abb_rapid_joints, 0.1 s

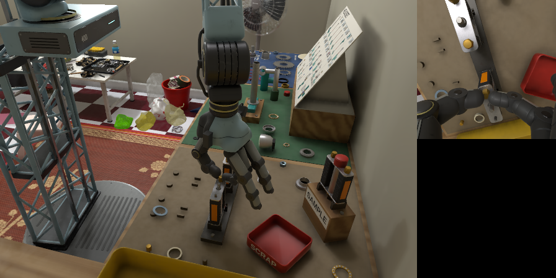R joints 3 57 -39 106 57 38 -49, 598 -342 884, 0 0 -100, 88 -47 0, 5, tips 0 -16 158, 30 107 170, 0 13 160, -30 108 170. Torso joints 620. Base. Camera 634 -916 1359, -10 84 -54, 99 12 0
MoveAbsJ [3.3,57.0,-38.5,106.4,57.2,38.4,-49.1], vmax, fine, tool0;
g_MoveTo 5.1;
Set_thumb [0.0,-15.8,158.1];
Set_index [30.3,107.2,170.2];
Set_middle [0.0,12.6,160.3];
Set_ring [-30.3,107.5,169.7];
Set_torso [620.5];
Set_base [0.0,0.0,0.0];

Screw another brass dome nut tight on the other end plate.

MoveAbsJ [0.6,59.2,-42.6,106.3,61.8,41.3,-28.9], vmax, fine, tool0;
g_MoveTo 0.0;
Set_thumb [0.0,-10.8,155.1];
Set_index [30.3,99.2,174.2];
Set_middle [0.0,4.8,156.7];
Set_ring [-30.3,99.5,174.7];
Set_base [0.1,0.0,0.0];
